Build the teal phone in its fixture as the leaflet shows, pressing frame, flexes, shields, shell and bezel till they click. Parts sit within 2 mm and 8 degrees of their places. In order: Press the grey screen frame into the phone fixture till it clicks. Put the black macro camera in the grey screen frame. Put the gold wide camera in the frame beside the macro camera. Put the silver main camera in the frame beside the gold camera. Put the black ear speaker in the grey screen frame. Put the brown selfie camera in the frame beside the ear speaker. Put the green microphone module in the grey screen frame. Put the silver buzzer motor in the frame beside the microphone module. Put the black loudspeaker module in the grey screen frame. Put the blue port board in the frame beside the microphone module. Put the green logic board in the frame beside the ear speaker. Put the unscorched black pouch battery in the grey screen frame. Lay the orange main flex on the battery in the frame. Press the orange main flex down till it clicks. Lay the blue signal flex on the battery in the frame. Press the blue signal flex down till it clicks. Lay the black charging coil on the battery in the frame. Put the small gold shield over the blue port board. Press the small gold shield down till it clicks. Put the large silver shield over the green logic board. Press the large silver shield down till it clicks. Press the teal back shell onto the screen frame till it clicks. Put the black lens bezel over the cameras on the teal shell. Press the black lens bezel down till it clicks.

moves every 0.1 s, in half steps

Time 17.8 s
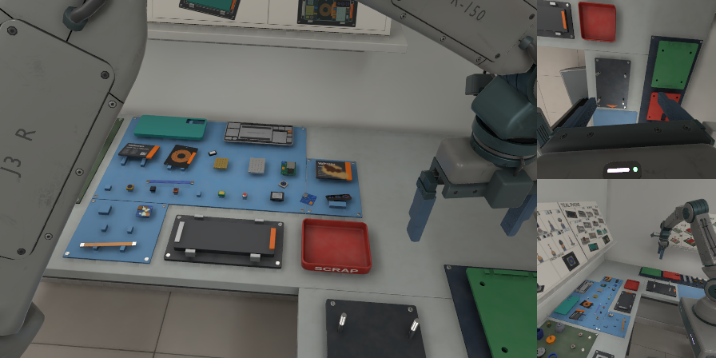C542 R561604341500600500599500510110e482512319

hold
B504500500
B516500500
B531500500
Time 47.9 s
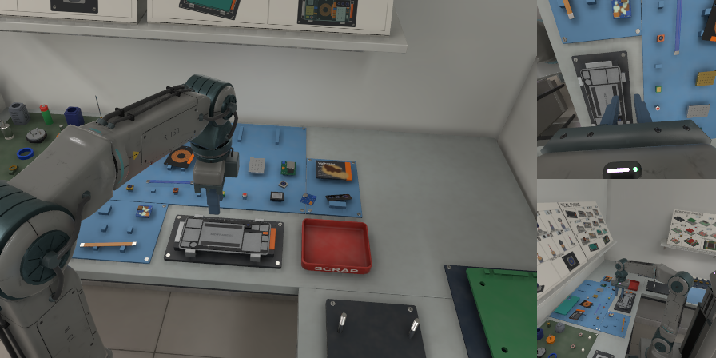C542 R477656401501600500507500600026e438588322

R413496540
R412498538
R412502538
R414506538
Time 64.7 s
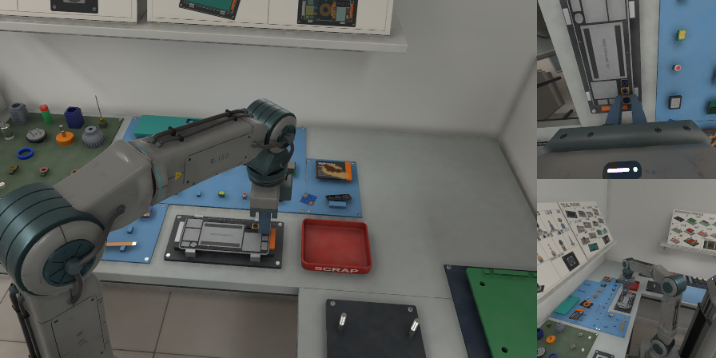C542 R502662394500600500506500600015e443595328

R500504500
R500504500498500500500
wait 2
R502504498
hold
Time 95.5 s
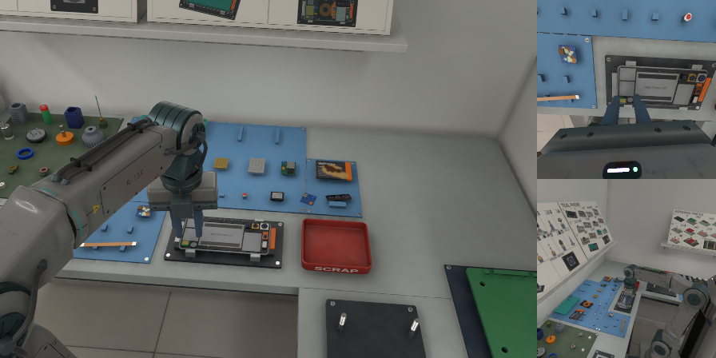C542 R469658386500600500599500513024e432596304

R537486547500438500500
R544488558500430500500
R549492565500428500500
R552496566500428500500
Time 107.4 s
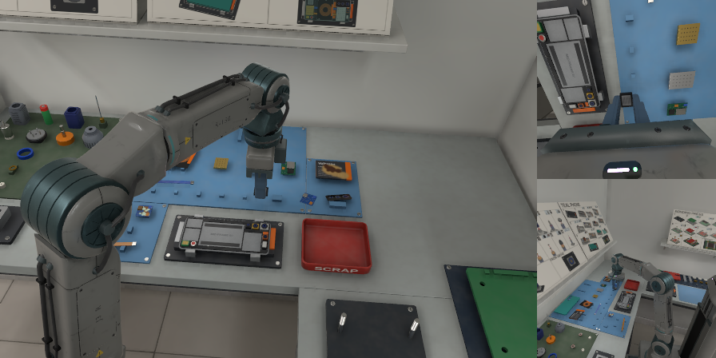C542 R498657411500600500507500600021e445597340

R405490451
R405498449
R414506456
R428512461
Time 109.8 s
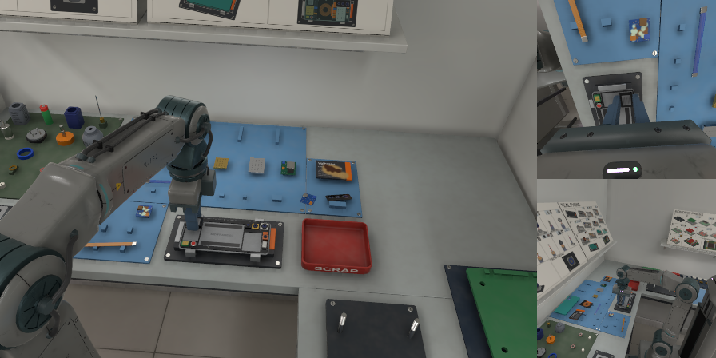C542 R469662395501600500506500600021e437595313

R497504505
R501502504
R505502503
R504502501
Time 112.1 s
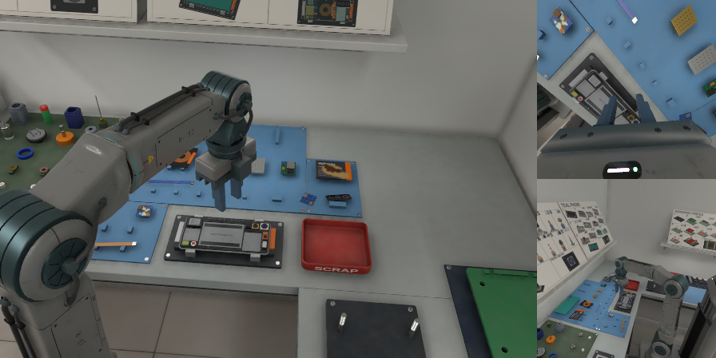C542 R487655403500600500567500574034e441595328

R590498537500576498500
R592504537500576498500
R588508538502574500500
R584512537502574500505
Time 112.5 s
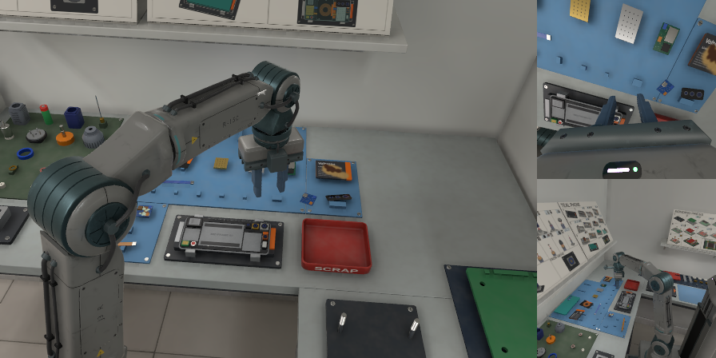C542 R504656411500600499594500533037e449598345

R575516533500576500500
R563518527500574500500
R549518520500562498500
R534516515502548498500
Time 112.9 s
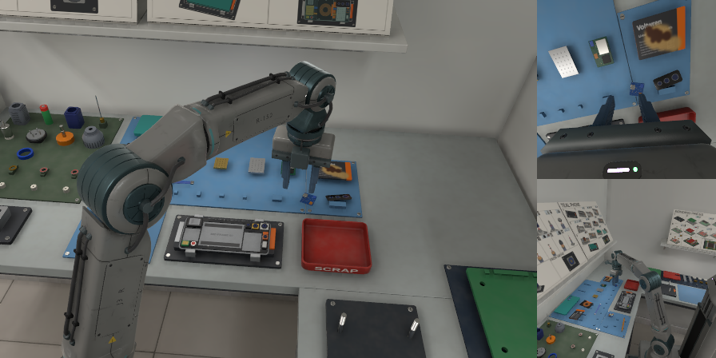C542 R520659417500600499597500474042e456604357

R518514508502532500500
R509510504500516500500
hold
hold
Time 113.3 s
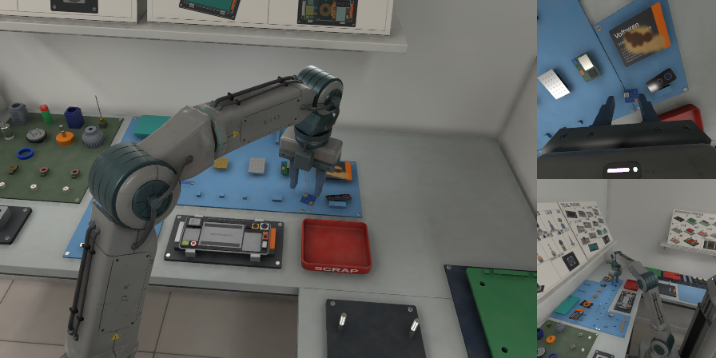C542 R523662419500600500591500459042e458605360

hold
R500500500
R500502500500500500473
R500508500
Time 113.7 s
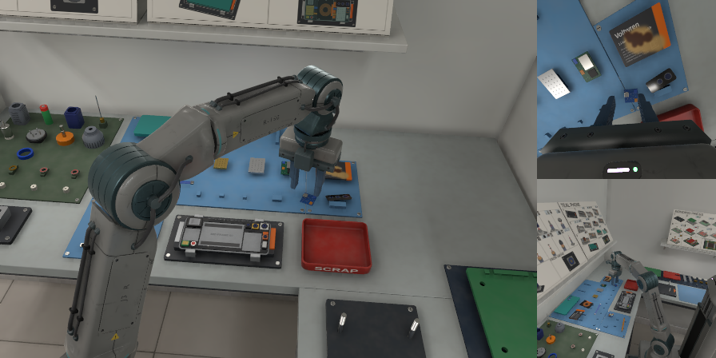C542 R523662419500600500591500459025e458605360

R500516500
R500518500
R500518500
R500512500
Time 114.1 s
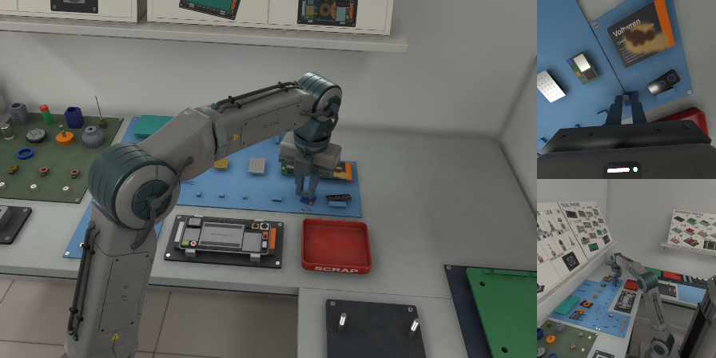C542 R523665419500600500591500459015e458605360

R500508500
hold
hold
R500500500500502500492
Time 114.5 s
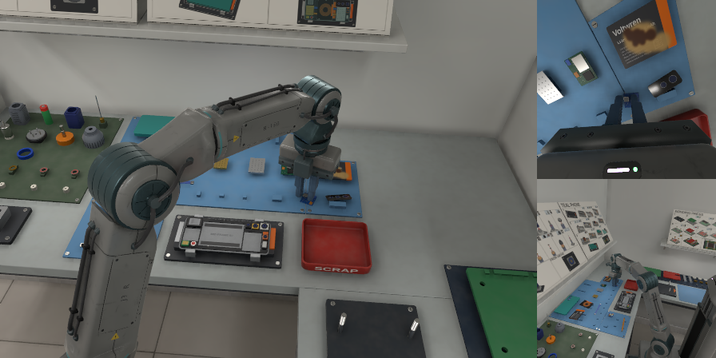C542 R523666419500600500591500459015e458605360

hold
R500500500500500500500
hold
hold
hold
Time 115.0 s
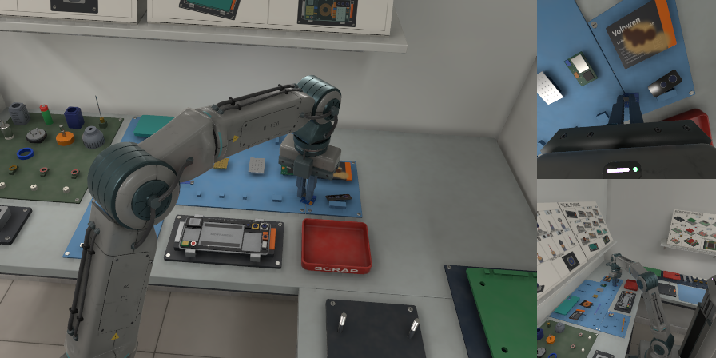C542 R523666419500600500591500459008e458605360

R500484498
R498468498
R493468497500498500500
R486478493500496500500
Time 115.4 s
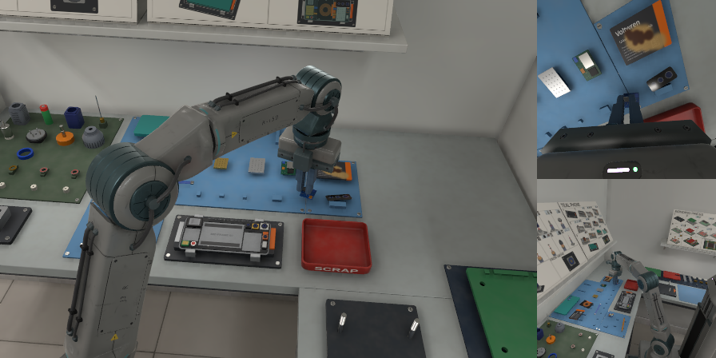C542 R523662418500600500591500459008e457605359

R472482486500494500500
R454480477500490500500
R435480467500488500500
R421480460500486500500
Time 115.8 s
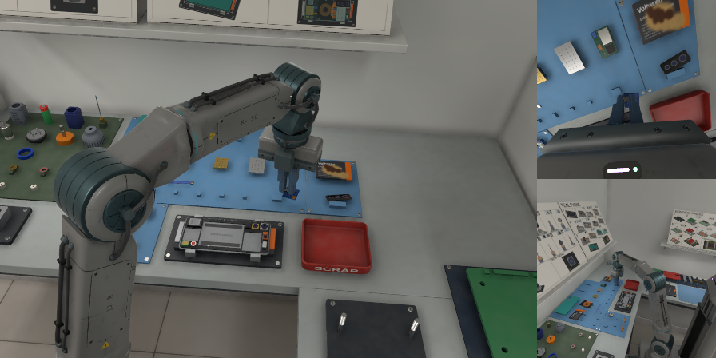C542 R513658414500600500594500466008e451600351

R412484454500486500500
R408488453500486500500
R405492451500486502500
R405496451498486502500
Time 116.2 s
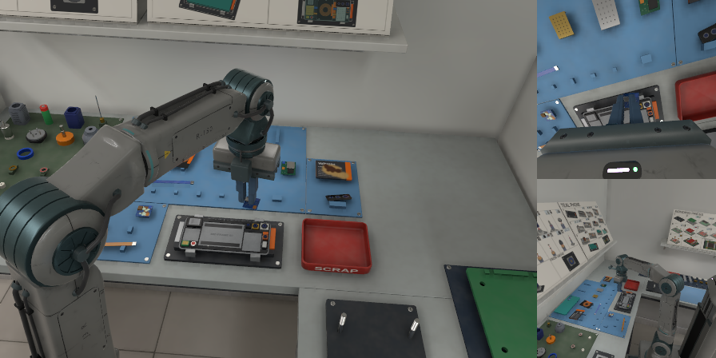C542 R491655402501600501597500477008e442595331

R408502453498486500500
R412508456498486500500
R421512460500486500500
R433512466500486500500
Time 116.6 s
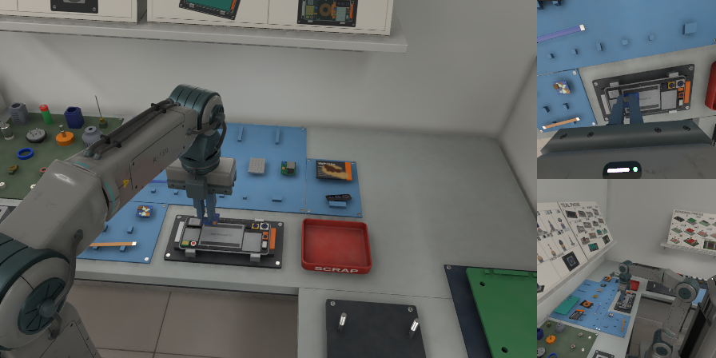C542 R473657393502600500599499488008e438595313

R447514473498488502500
R463514482498492502500
R479512490500496502500
R491510496500496500500
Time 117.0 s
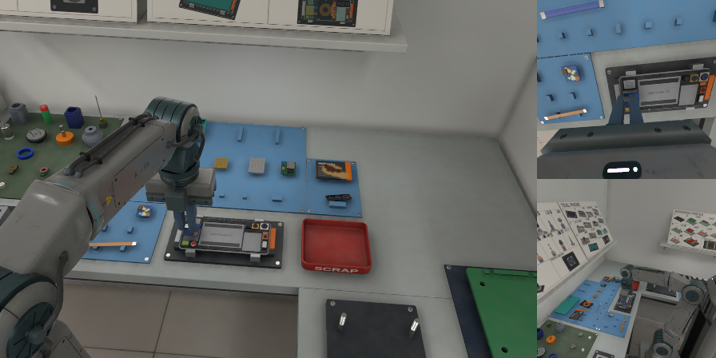C542 R466659389501600500600499493008e437596306

R496506499
hold
hold
hold
R502504500
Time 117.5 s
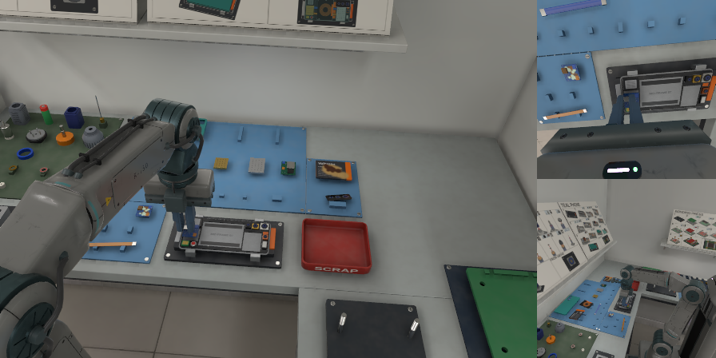C542 R466660389501600500600499494008e437596306

R500508500
R500512500
R500512500
R500508500
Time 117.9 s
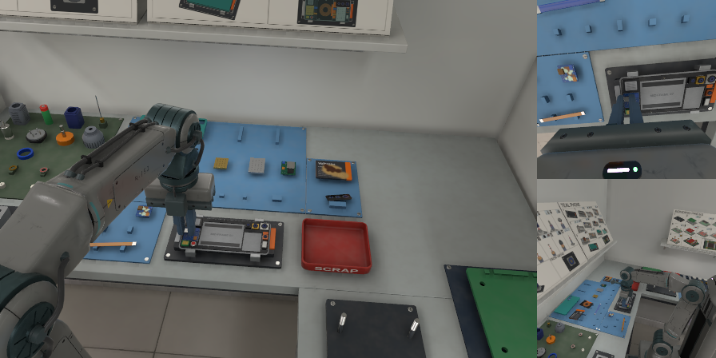C542 R466662389501600500600499494008e437596306

R500504500
R502502498
Re492500500
R500502498
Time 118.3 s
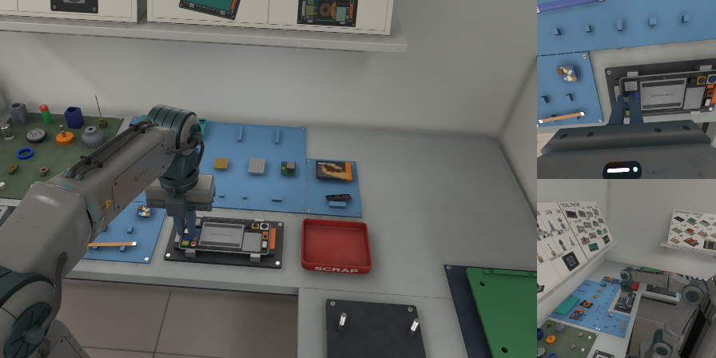C542 R466663389501600500600499494008e437596306

R498502498
R496502501
R497502503
R501502504
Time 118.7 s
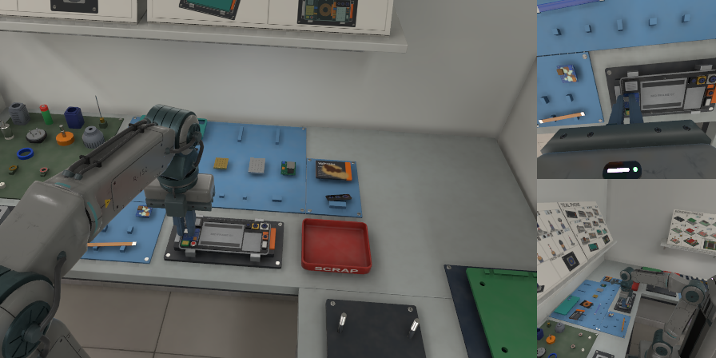C542 R466663389501600500600499494008e436596306

R503502503
R502502500
R500502498
hold
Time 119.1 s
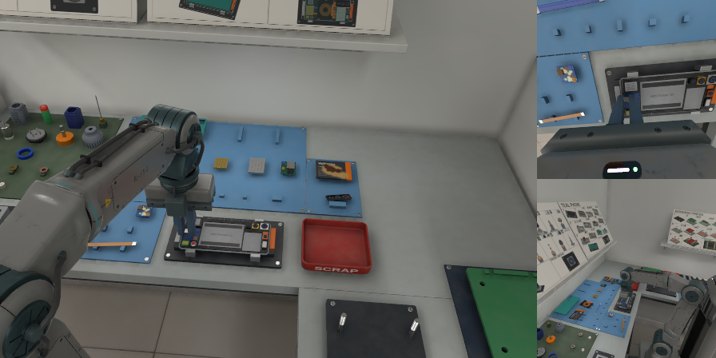C542 R466663389501600500600499494008e436596306

hold
hold
R500502500500500500504
R498502500
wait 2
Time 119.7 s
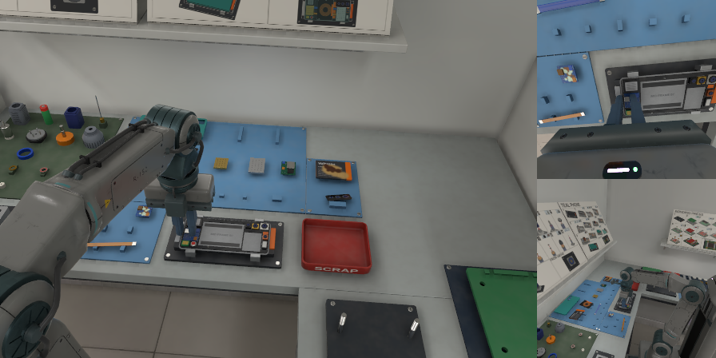C542 R466663389501600500600499494012e436596306

hold
hold
R498494500
R500488500
R505484503500494502500
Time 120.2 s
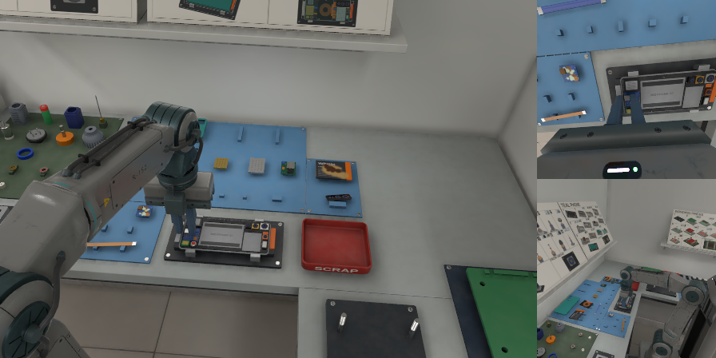C542 R466661389501600500600499494012e436596306

R510484510500486502505
R521484522500474502500
R532484534500464502506
R547484547500454502500
